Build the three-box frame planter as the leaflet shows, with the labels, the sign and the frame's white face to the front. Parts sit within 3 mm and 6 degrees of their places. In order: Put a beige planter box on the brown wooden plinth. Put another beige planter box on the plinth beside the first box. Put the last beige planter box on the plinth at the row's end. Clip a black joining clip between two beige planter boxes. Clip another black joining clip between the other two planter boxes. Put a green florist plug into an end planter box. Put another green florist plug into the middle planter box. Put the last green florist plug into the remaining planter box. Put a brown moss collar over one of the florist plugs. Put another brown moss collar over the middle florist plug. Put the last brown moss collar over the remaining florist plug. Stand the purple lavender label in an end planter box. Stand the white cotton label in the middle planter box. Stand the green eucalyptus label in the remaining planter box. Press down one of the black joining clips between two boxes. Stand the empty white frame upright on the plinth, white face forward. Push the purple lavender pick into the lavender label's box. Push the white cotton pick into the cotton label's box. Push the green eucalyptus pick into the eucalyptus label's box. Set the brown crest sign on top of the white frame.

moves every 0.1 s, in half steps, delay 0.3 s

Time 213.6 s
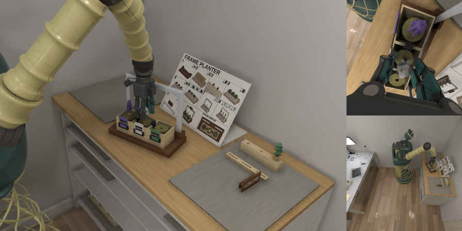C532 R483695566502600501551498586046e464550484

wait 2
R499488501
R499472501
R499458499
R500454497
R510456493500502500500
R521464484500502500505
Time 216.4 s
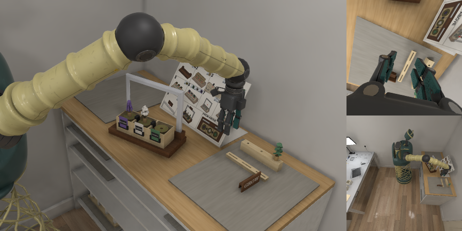C532 R568685529500600501568500574049e489576455

R606506493501506499500
R606508493501506499500
R595518493500506497500
R575534496500506497500
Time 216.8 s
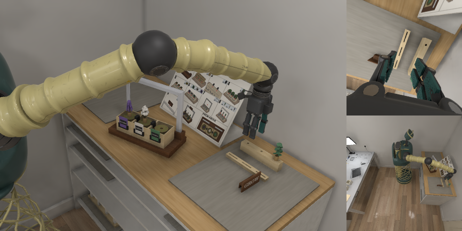C532 R592686526500600500572500570049e497589463

R548538500
R523536503
R507524504
hold
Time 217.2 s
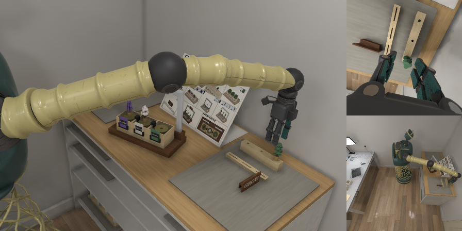C532 R613690523499600500575500566049e505609476

hold
hold
R497500500
hold
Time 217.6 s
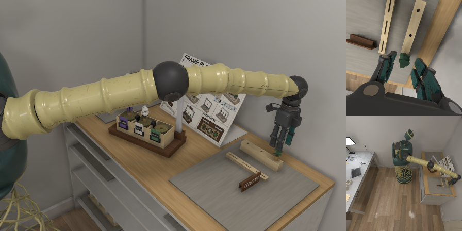C532 R616696523500600500575500566049e507615479

R499502501
R497512503
R497526503500502500500
R497532500
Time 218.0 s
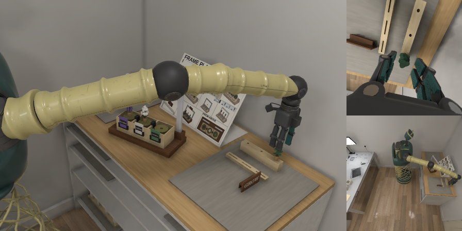C532 R616696523500600500575500566049e506615478

R499530501
R499526501
R499520501
R497510500
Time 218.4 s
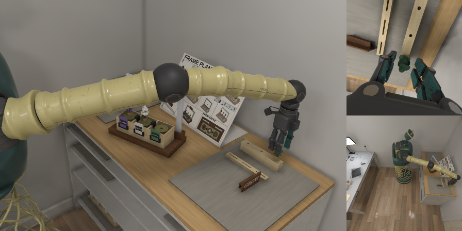C532 R616701523500600500576500565049e507617479

hold
hold
R500498500500500500471
hold
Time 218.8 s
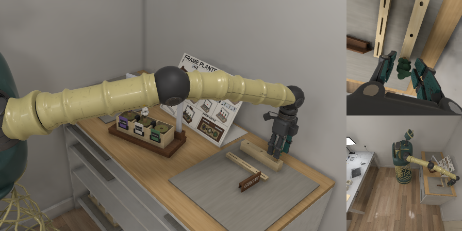C532 R616706523500600500576500565049e508619479

R499498501
hold
hold
hold
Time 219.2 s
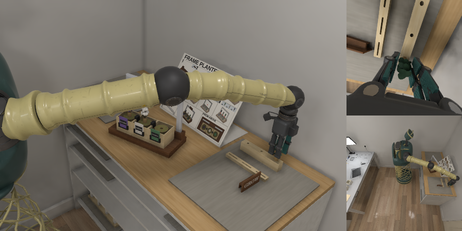C532 R616706523500600501576500565030e508619479

R500496500
R500478500
R497456500
R493438501
R486430503
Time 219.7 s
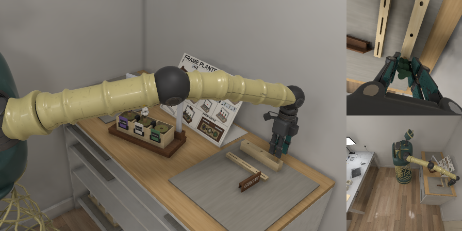C532 R616705523500600501576500565029e508619479

R465436504500496500500
R438452506500494500500e479420451
R412466509499494501500e472416441
R397476513499492501500
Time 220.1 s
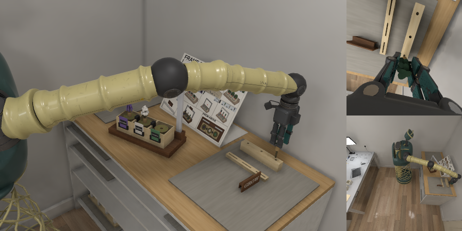C532 R614692524500600501575499566029e506612478

R393484514500492503500
R391486513500492503500
R393486512500492503500
R393486512500492503500
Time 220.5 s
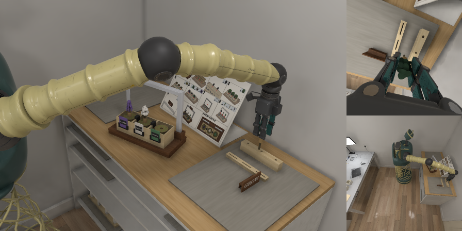C532 R594686526501600500571499570029e499593466

R391486513499490501500
R393486514499490501500
R391486516500492503500
R393486512500492503500e465460473
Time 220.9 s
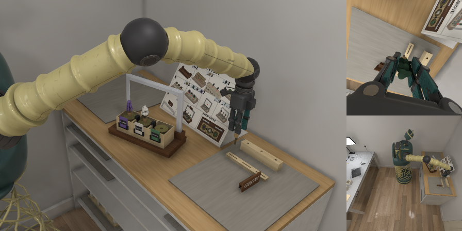C532 R571683529501600501567499574029e490578456

R393488512499492501500e465462476
R391488516499492501500e465462485
R394486522500490503500e465462493
R394486527500490503500e467464502
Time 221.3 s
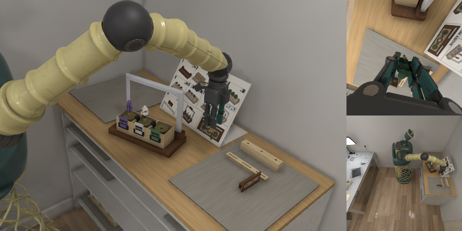C532 R547680532501600501562499579029e481567450

R397486536500492500500e469466511
R400488544500492500500
R405490553500492503500
R411492558500492503500
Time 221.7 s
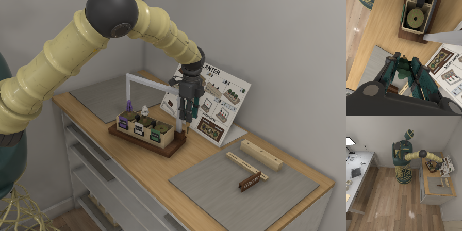C532 R524678538501600500556499583029e473558448

R428508555500492503500
R448526550501494501500
R475534537501496501500
R493532521
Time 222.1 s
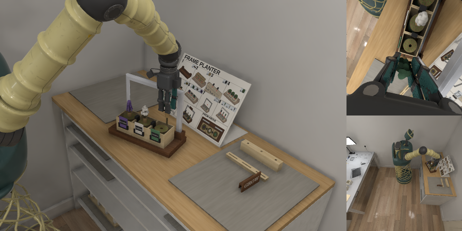C532 R504676549501600500551500586029e467551456

R500518508
hold
R499498501
hold
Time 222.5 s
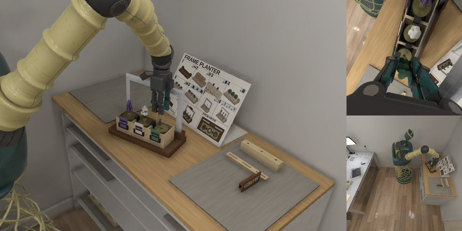C532 R499683556500600500549500587029e468552465

hold
R500500500
R501502499
R503504500
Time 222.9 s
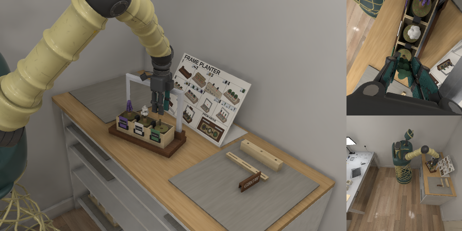C532 R499683556500600501549500587029e468552465

R506508500500502497500
R506508497
R503508497
R501508499
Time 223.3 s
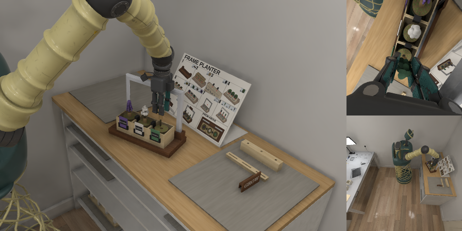C532 R500683556500600501549499587029e469552465

R500508500
R499508501
R499506501
R499508501
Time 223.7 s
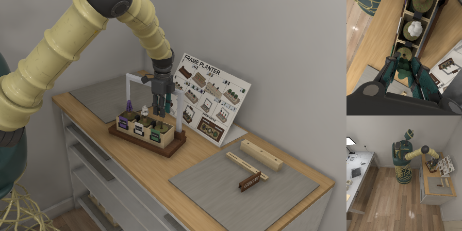C532 R501685555501600501550499587029e469552467

R500508500
R500508500
R499508501
R499508501
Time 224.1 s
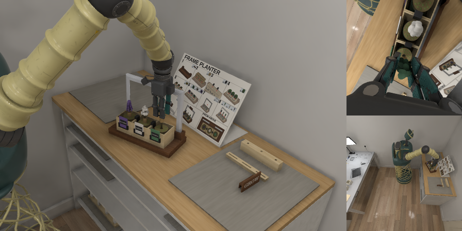C532 R501687555501600500549499587029e469553468

R500508500
R499508499
R499508499
R499508501
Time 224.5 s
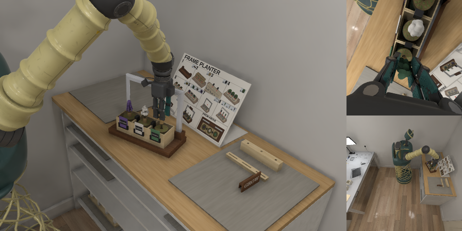C532 R501689556501600500549499587029e470554469

R499508501
R499508501
R497510500
R497510500
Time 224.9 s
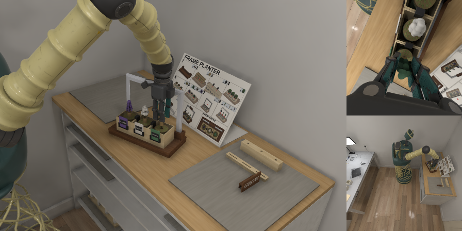C532 R501691555501600500549499587029e470554470

R497508500
R499508501
R500508500
R500510500
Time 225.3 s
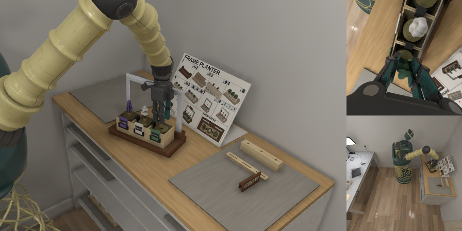C532 R500693555501600501550499587029e471555471

hold
R500500500
hold
hold
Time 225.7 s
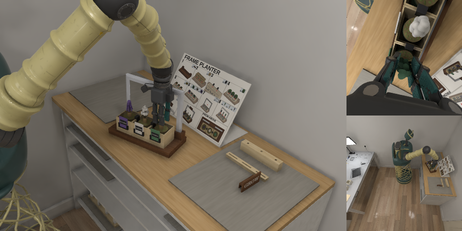C532 R500695555501600500550499587029e472555472

R499500501
hold
hold
R500500500500500500517
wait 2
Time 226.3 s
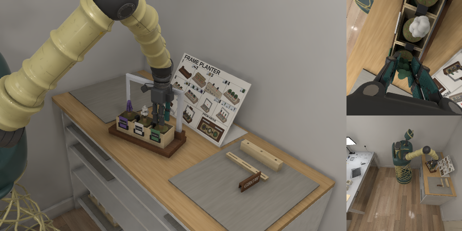C532 R500695555501600500550499587029e472555472

hold
hold
hold
hold
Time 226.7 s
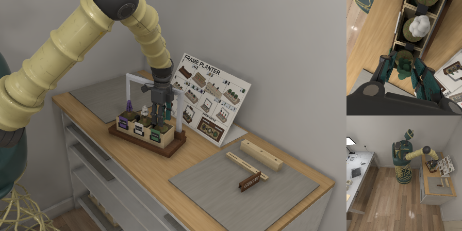C532 R500695555501600500550499587046e472555472

hold
R499498501
R499488501
R500472500
R500458500
R499454499500502500500
R508458491500508500500
R523466483500516500500
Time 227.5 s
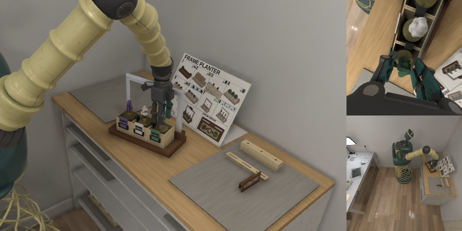C532 R501692556501600501549499587046e471554471

R542480469500528500500
R561496453499540501478
R573508443499548501500
R580516439499554499500
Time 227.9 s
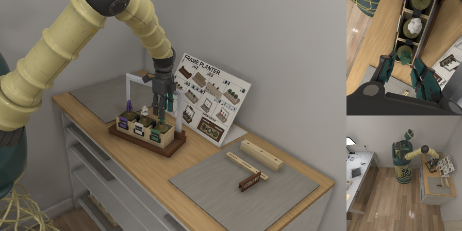C532 R503683553501600501555498584046e467551465

R585520438499556499500e511510491
R586520439500556500500
R588520438500556500500
R589520439499556499500
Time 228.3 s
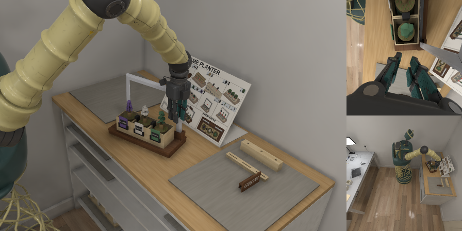C532 R518684541501600500581499559024e468552462

R588518443499556499500
R586518445499556499500
R589520442499556499500
R590520443499556499500
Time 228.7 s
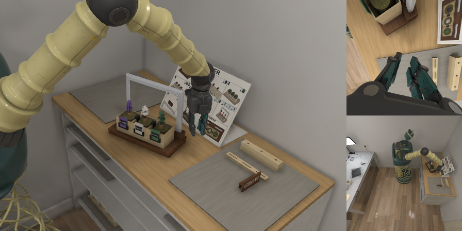C532 R538689527500600500598500520024e472556460

R590520443499556499500
R589520445500556497500
R588520446501556499500e535542504
R588522443501556499500e538548504
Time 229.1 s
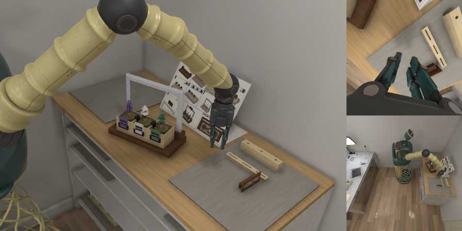C532 R557693514499600500597501476024e478562462

R578530450499548499500e537550508
R561542462499538499500e534550511
R537544477500524497500
R516538490500512497500
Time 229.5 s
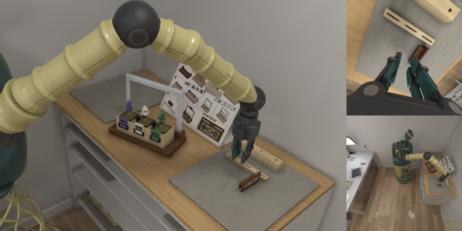C532 R577698501499600501578501437024e486571464

R501524499
hold
hold
R499498501
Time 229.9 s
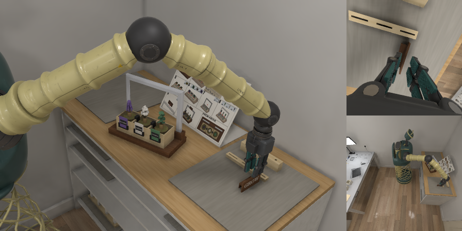C532 R587707494499600500564501423024e492581466

hold
R499506501
R499518501
R499526501
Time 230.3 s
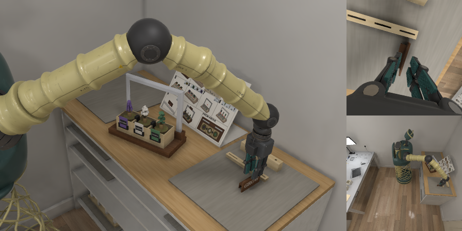C532 R586709495500600500564500423024e493581466

R499530501
R499526501
R499522501
R499514501
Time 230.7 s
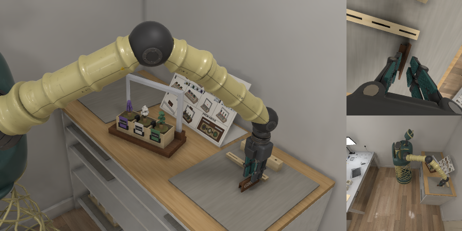C532 R587713495500600500564500423024e494583466

hold
hold
R497498500500500500476
hold
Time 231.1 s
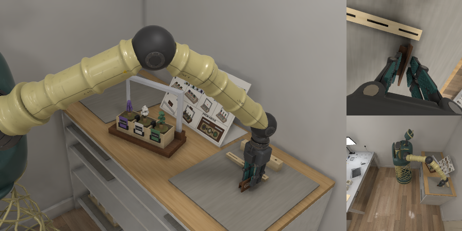C532 R587718495500600500564500423024e496586467

hold
R500498500
hold
hold
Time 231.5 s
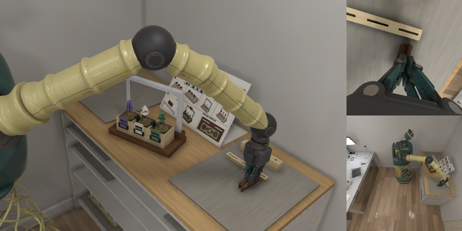C532 R586718495500600500564500423004e495586467

R499494501
R499478501
R497454500
R497424500
R499404501
R499392501
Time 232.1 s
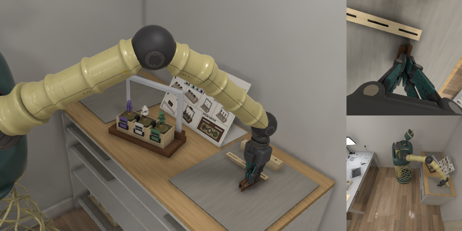C532 R587716495500600500564501423004e495585467

R497390503
R493392504500502500500
R484398513500506500500
R459418533500514503500
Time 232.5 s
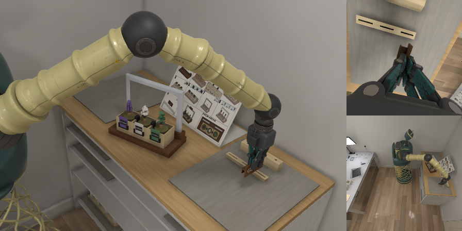C532 R587697495500600501564500423004e489575465

R434440553500522503500
R420460564501528501500
R414470567503530503500e446448531
R415474565504528504500
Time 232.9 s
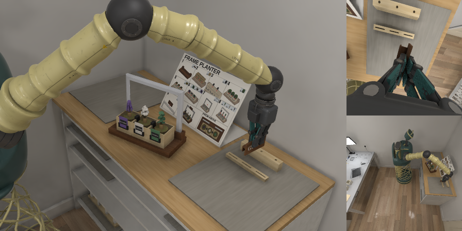C532 R582675498500600501559501419004e480564465

R417476567504528504500
R417476567503530503500
R415474568504530501500
R414472570504530501500
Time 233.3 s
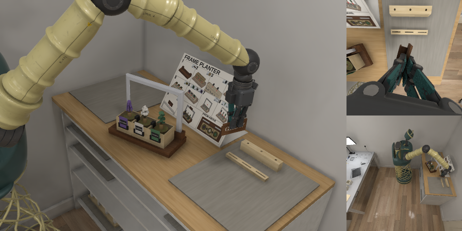C532 R564668513499600503540503409004e467551473

R414474567504528501500
R417476567504528501500
R418476565504530501500
R415476565504530501500
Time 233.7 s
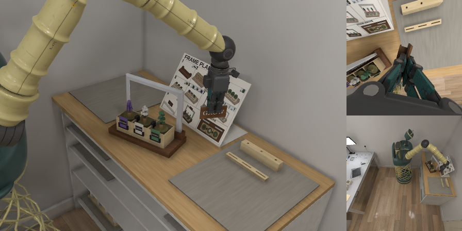C532 R546662528499600506518506402004e453542483

R414476567504528501500
R415474568504528501500
R417474567504530501500
R418474565504530501500
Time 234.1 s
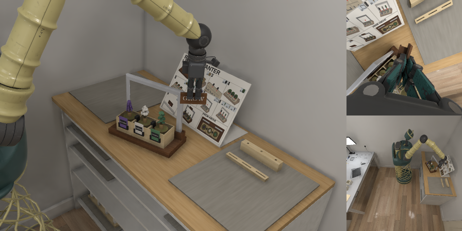C532 R528657543501600509496509401004e436535493

R417476567504528501500
R417476567504528499500
R418480565504528499500
R429494557504524499500
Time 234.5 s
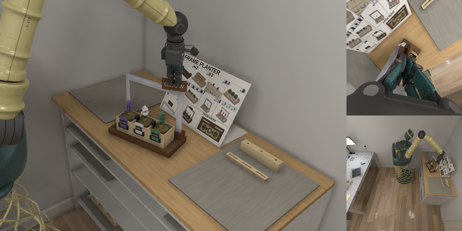C532 R510652558503599512474512404004e418530504

R444514545503520500500
R468528527501512501500e493502510
R487532513501504501500e527498484
R499520501e525498483
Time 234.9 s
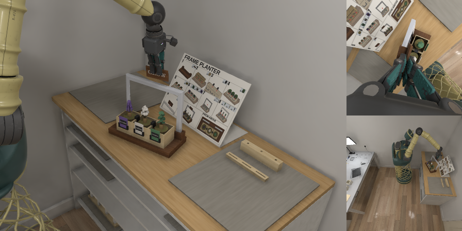C532 R492648572507599513455515412004e398530514

hold
hold
hold
hold
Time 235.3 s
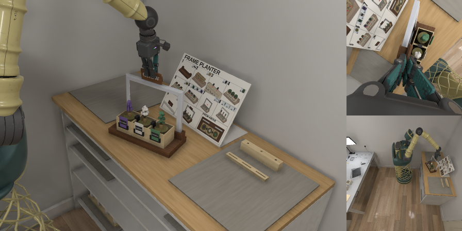C532 R488654576508599514450516415004e399530514

R501502499
R499504499500502500500
R497506500
R499506501
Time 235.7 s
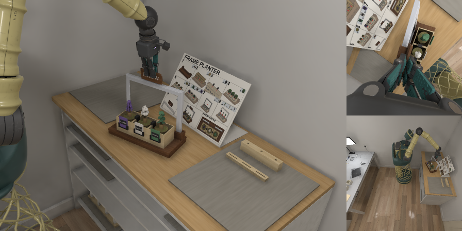C532 R488654576508599514450516415004e399530514

R499504501
R500504500
R500504503
R501504504
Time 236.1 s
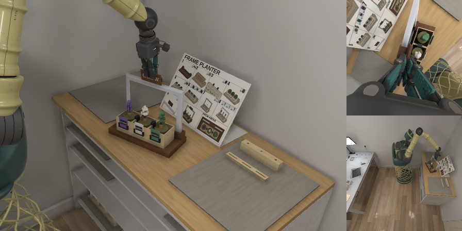C532 R488655576508599514449516415004e399530515

R501504504
R501504504
R500504503497500500500
R500504503494500503500
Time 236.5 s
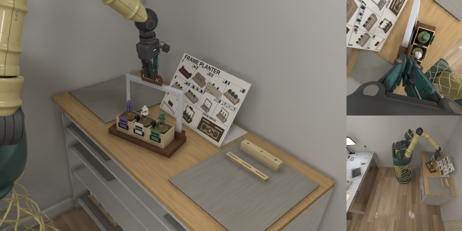C532 R488656576508599514449516415004e400531515

R501504504493500504500
R501504501493500504500
R501504501493500504500e509506511
R501504501493500504500e517504506
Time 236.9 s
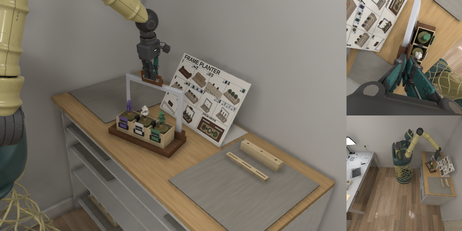C532 R488657577507599512449514415004e401532517

R500504503493500504500e520504503
R500504503493500504500e518504501
R500502503493500504500e513506507
R501504501494500503500e507508513
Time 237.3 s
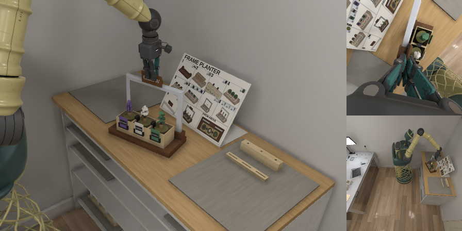C532 R489658577503600506449507414004e403533520

R501506501496500501500e504506510
R499508501
R499508501
R500506500
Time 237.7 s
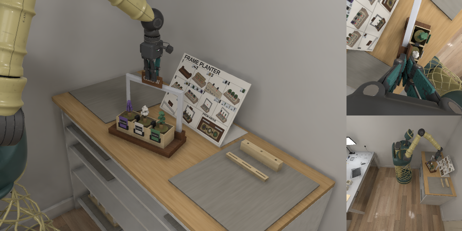C532 R489659578500600501448501414004e406534521

hold
hold
R500502500500500500518
hold
